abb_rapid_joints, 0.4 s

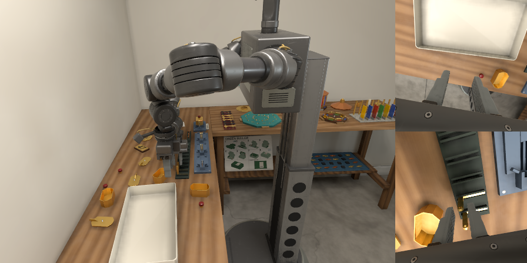R joints 71 2 -110 79 -66 -15 77, 458 -37 68, 0 0 -100, -100 0 0, 23. L joints 107 50 -121 121 -69 1 -22, 441 341 284, 1 0 -100, 0 -100 0, 40. Torso joints 902. Base. Camera 318 1044 762, 3 -90 -43, -100 -1 -4
T_ROB_R: MoveAbsJ [70.5,2.3,-110.0,78.9,-66.1,-15.3,76.8], vmax, fine, tool0;
T_ROB_R: g_MoveTo 23.2;
T_ROB_L: MoveAbsJ [107.1,49.5,-120.5,120.9,-69.4,0.5,-21.6], vmax, fine, tool0;
T_ROB_L: g_MoveTo 39.8;
Set_torso [901.9];
Set_base [0.0,0.0,0.0];

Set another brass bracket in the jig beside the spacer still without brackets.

T_ROB_R: MoveAbsJ [70.4,2.2,-110.0,78.7,-66.0,-15.4,76.7], vmax, fine, tool0;
T_ROB_R: g_MoveTo 0.0;
